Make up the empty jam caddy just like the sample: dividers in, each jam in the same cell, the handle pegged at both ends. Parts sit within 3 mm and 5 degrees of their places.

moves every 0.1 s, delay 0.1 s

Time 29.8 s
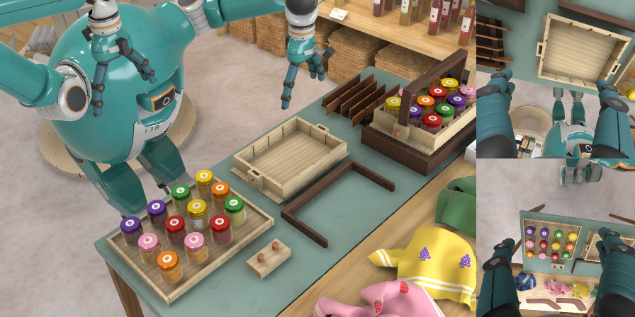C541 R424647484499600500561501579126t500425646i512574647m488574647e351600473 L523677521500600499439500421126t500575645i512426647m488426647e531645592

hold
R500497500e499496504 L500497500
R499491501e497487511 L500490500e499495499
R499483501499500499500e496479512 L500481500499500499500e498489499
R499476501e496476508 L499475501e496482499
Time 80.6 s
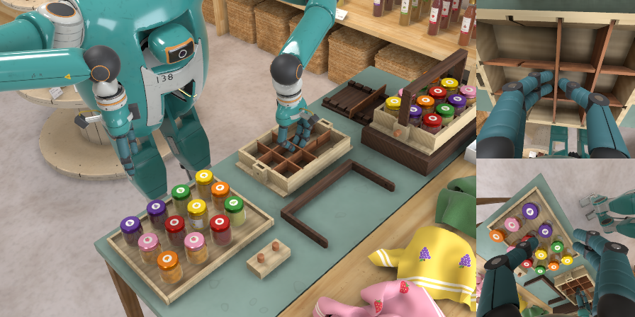C541 R422677465500600500479500598054t500464645i512535646m488535646e348613460 L517713511509600504425509434010t500514645i512487647m488487646e541642576

L500499500
L500491500t500501500
L502483502500498500500
L512480510500490500500e508485512
L523481519500481500500
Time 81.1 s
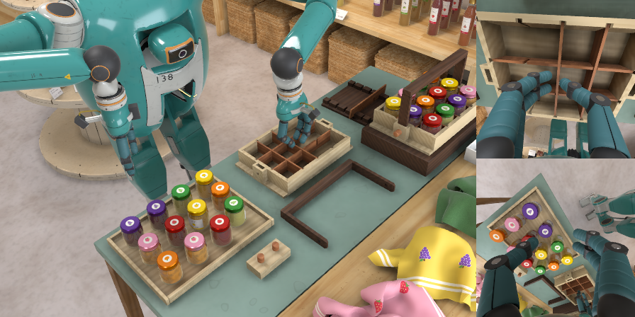C541 R422677465500600500479500598054t500464645i512535646m488535646e348613460 L518709511508600504427509432011t500515645i512486647m488486646e542640577

L533484527501474501500
L537487531502471501500
L539490533502469500500
L540493533501469500500
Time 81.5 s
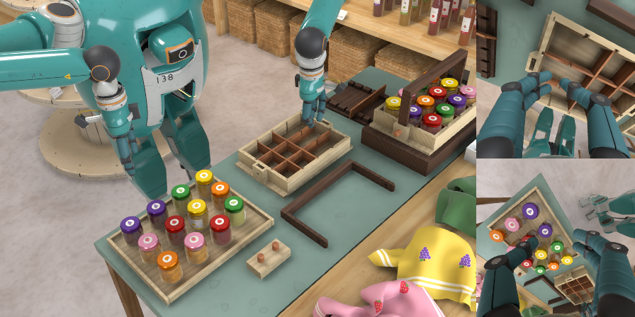C541 R422677465500600500479500598054t500464645i512535646m488535646e348613460 L532702524505600508459509409012t500515645i512486647m488486646e547634589

L540496533501469501500
L540499533502469501500
L540499533502469500500
L540500533502469500500
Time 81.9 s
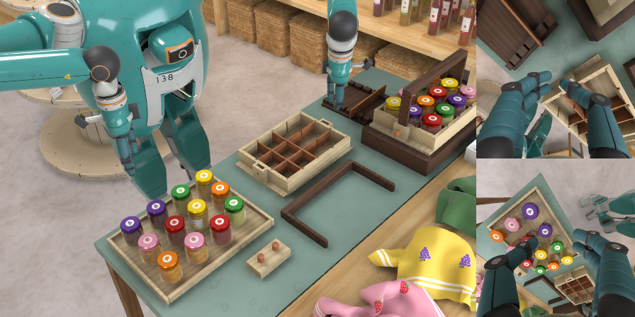C541 R422677465500600500479500598054t500464645i512535646m488535646e348613460 L549700539499599511505511401012t500515645i512486647m488486646e550632605

L541500533502469500500
L540500533501469500500
L536500530501472500500
L530500525501477500500
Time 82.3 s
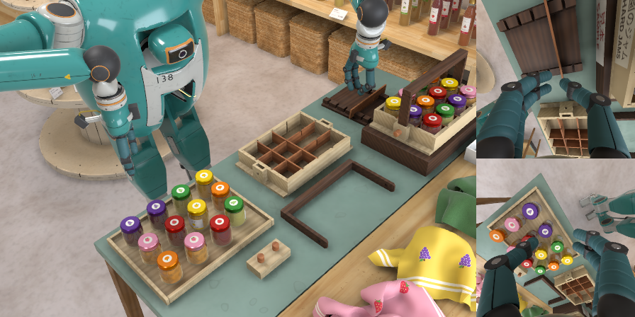C541 R422677465500600500479500598054t500464645i512535646m488535646e348613460 L567700554493599511549513414012t500515645i512486647m488486646e550630617

L522500518501483500500e499495509
L515500512501489500500
L508500506500494500500
hold
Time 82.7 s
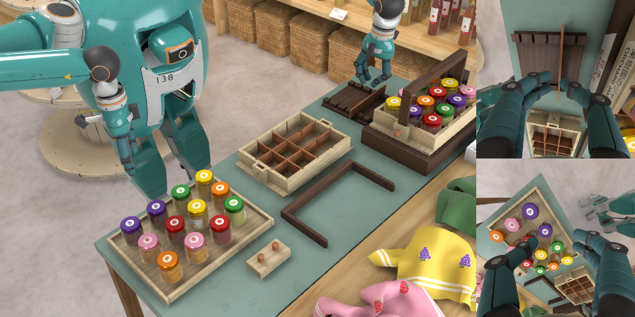C541 R422677465500600500479500598054t500464645i512535646m488535646e348613460 L575700561490599510567514427012t500515645i512486647m488486646e549628622

hold
hold
L500508499
L500517499501500500500
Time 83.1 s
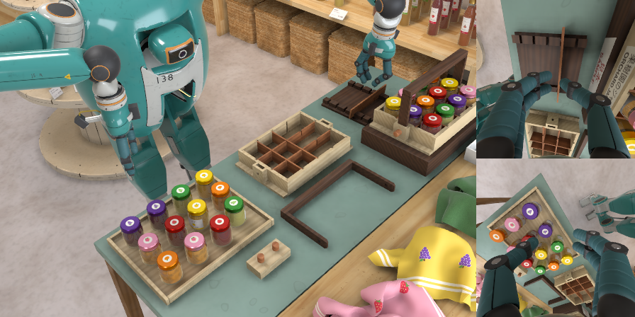C541 R422677465500600500479500598054t500464645i512535646m488535646e348613460 L575701561490599509568513428012t500515645i512486647m488486646e549628622

L500524499
L500526499
L500522499
L500515500
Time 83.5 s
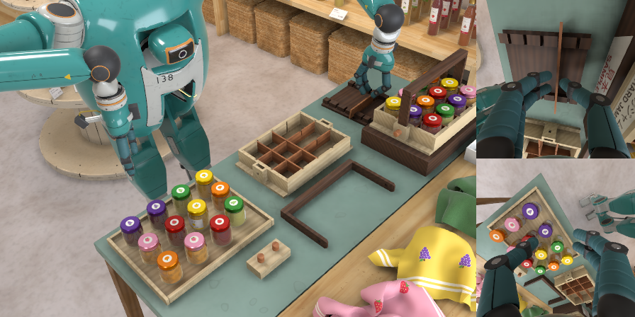C541 R422677465500600500479500598054t500464645i512535646m488535646e348613460 L575711561490599510568514428012t500515645i512486647m488486646e549633620

L500508500
hold
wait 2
Lt500495500i500505500m500505500
hold
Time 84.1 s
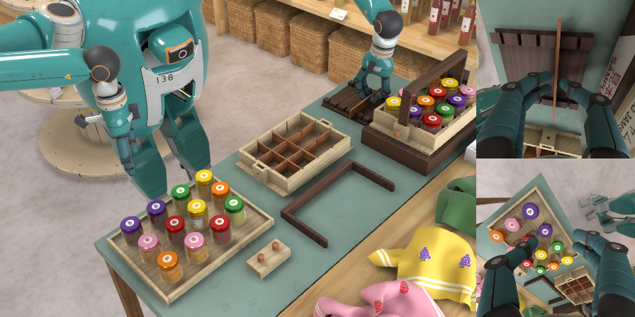C541 R422677465500600500479500598054t500464645i512535646m488535646e348613460 L575714561490599510568514428011t500515645i512486647m488486646e549635619

Lt500495500i500505500
Lt500495500i500506500m500505500
Lt500497500i500506500m500505500
Lt500499499i500502499m500501499
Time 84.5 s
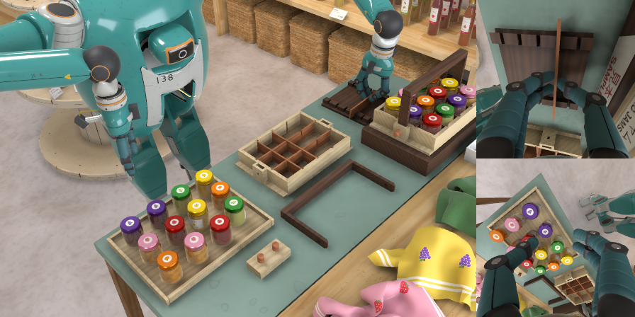C541 R422677465500600500479500598054t500464645i512535646m488535646e348613460 L575714561490599510568514428002t500510646i512491647m488491647e549635619

Lt500489494i500508495m500507496
Lt500479488i500515491m500514492
Lt500473484i500521489m500520490
Lt500475485
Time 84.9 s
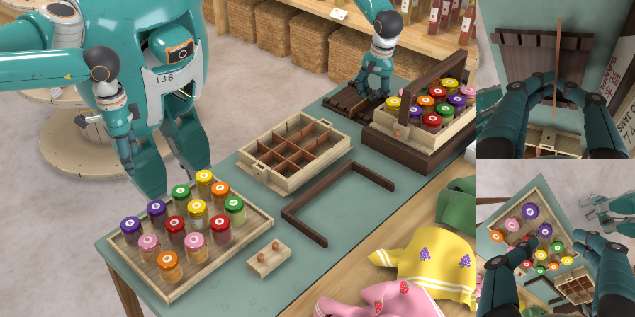C541 R422677465500600500479500598054t500464645i512535646m488535646e348613460 L575714561490599510568514428000t500508645i512493646m488493646e549635619

L500496500
L500488500
L498479498500502500500
L495473496500506500500
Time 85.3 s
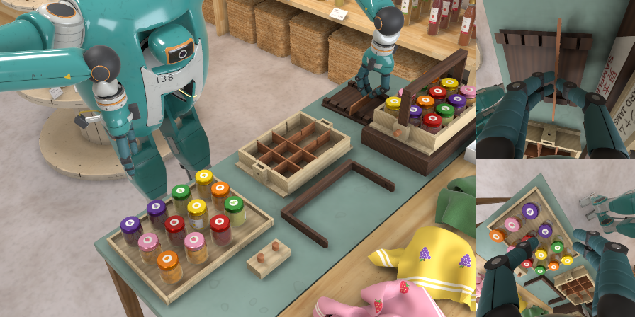C541 R422677465500600500479500598054t500464645i512535646m488535646e348613460 L575710561490599510568514428000t500508645i512493646m488493646e549634620

L489473491500513500500
L480478483500521501500
L473486478500527501500
L470492475500529501500
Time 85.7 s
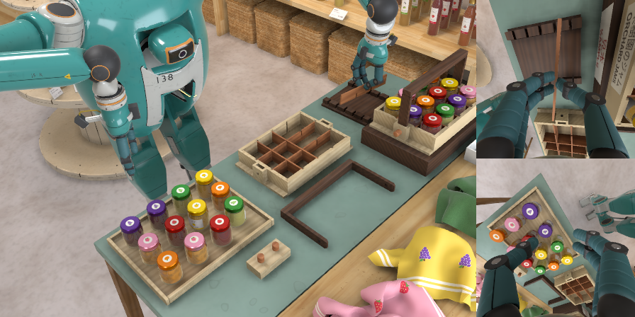C541 R422677465500600500479500598054t500464645i512535646m488535646e348613460 L569700555493599512549514414000t500508645i512493646m488493646e549629619

L469496474501529502500
L469499474501529502500
L468500474500529501500e499500476
L467500474499529501500
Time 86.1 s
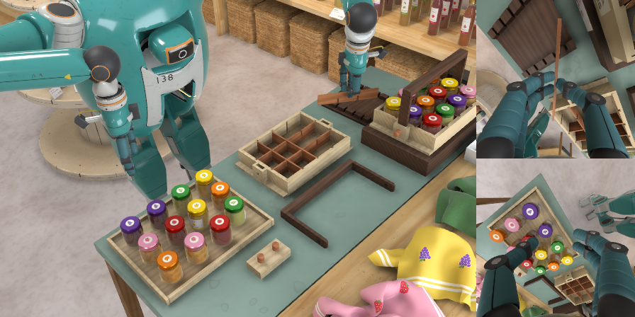C541 R422677465500600500479500598054t500464645i512535646m488535646e348613460 L556698544497599515507516401000t500508645i512493646m488493646e550630610

L468499473499529502500
L468500473500529502500
L468501474500529501500
L468502475500529501500
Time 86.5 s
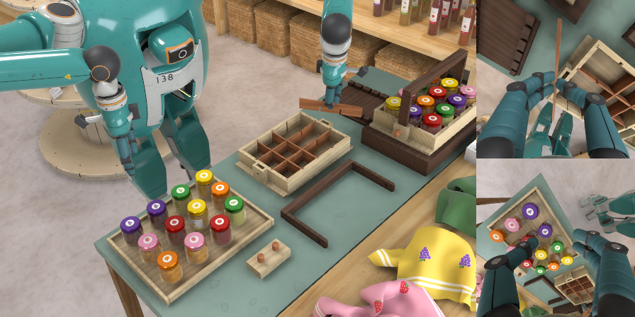C541 R422677465500600500479500598054t500464645i512535646m488535646e348613460 L542698532502599515464515408000t500508645i512493646m488493646e549631599

L471503476500526501500
L475505479500523501500
L480505484500518501500
L486504489499513501500
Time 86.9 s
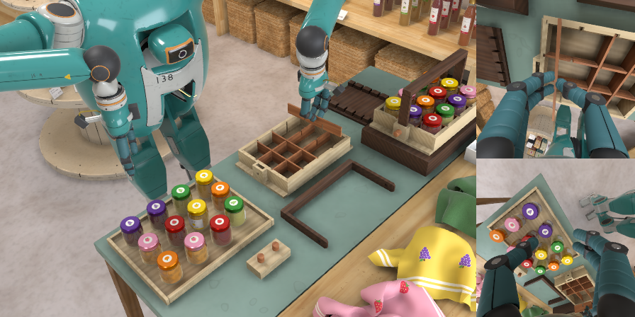C541 R422677465500600500479500598054t500464645i512535646m488535646e348613460 L530700522507599514432515428000t500508644i512493646m488493646e546633587

L492502494499508501500
L497501498
hold
L500500500
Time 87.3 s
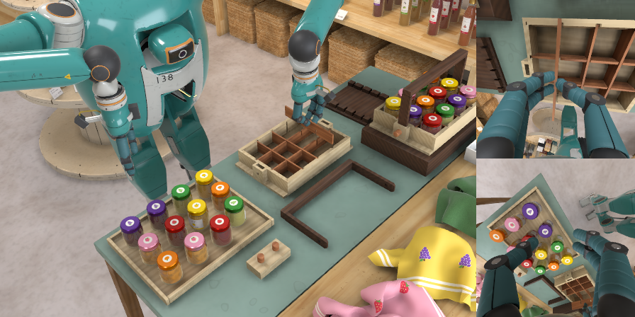C541 R422677465500600500479500598054t500464645i512535646m488535646e348613460 L527701519507599513425514435000t500508644i512493646m488493646e545634583

hold
L500501500499499501500
L501501501497499503500
L502501501496499503500
L501501501
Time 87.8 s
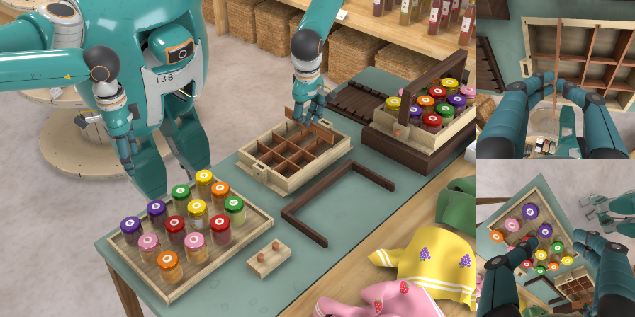C541 R422677465500600500479500598054t500464645i512535646m488535646e348613460 L527701519505599510426510434000t500508644i512493646m488493646e545635585

L500503500
L500505500
L500506500
L500505500
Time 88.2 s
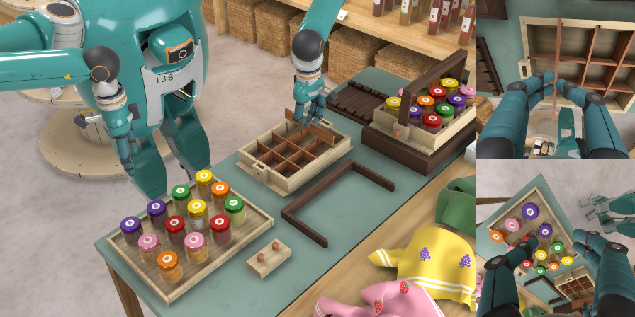C541 R422677465500600500480500598054t500464645i512535646m488535646e348613460 L527703519504600509426509434000t500508644i512493646m488493646e546636586

L501504499
hold
L501502499499500500500
L500502499498500499500
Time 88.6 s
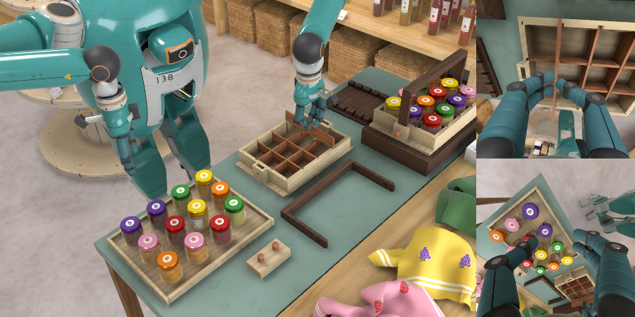C541 R422677465500600500479500598054t500464645i512535646m488535646e348613460 L528704519504600509426509433000t500508644i512493646m488493646e546636586

L500503500498500498500
L500504501498500498500
L500506501498500498500
L500508500
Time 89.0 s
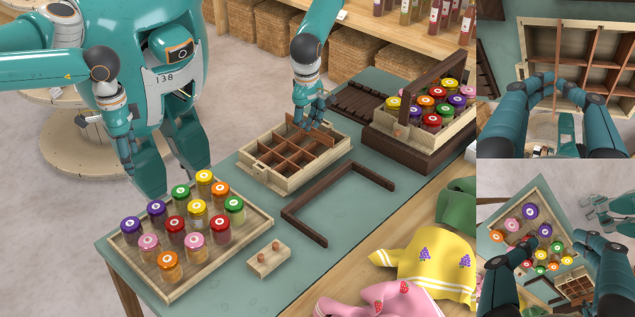C541 R422677465500600500479500598054t500464645i512535646m488535646e348613460 L528706519506600506426508433000t500508644i512493646m488493646e546637587

L500508500
L500509500
L500510500
L500510500
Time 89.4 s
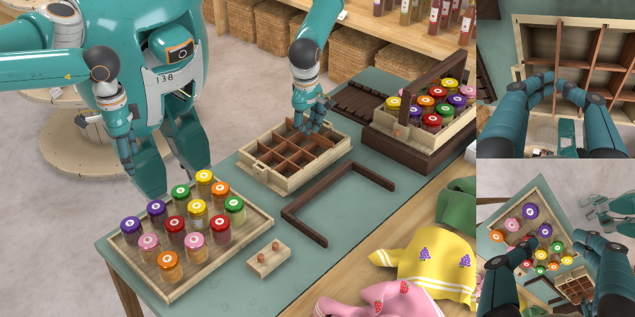C541 R422677465500600500479500598054t500464645i512535646m488535646e348613460 L528709519507600505426509433000t500508644i512493646m488493646e546639587

L500510500
L500509500
L500507500
hold
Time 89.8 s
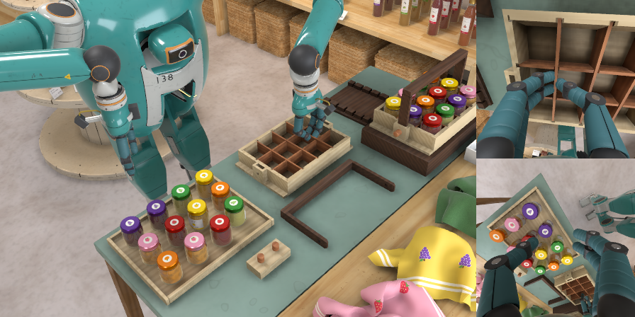C541 R422677465500600500479500598054t500464645i512535646m488535646e348613460 L528713519507600505426509433000t500508644i512493646m488493646e545641587

hold
Lt500482490i500516492m500515492
Lt500494497i500506498m500505498
Lt500501500i500499500m500499500
Lt500502500i500498500m500498500
